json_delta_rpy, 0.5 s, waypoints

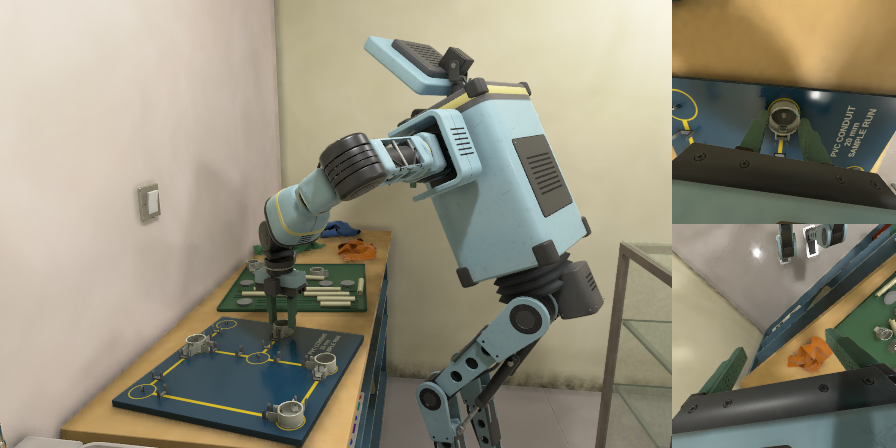R 318 -181 1006, 0 0 -100, 0 100 0, 110. L 274 536 771, -1 1 -100, -97 -23 1, 42. Base. Camera -497 1261 1249, 62 -75 -23, -77 -64 -2

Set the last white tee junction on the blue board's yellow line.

{"left": {"position": {"x": 0.0, "y": 0.0, "z": 3.9}, "rotation": {"roll": 0.0, "pitch": 0.0, "yaw": -0.5}, "grip": 0.47}, "base": {"forward": 0.2, "left": -0.1, "turn_left": 0.0}}
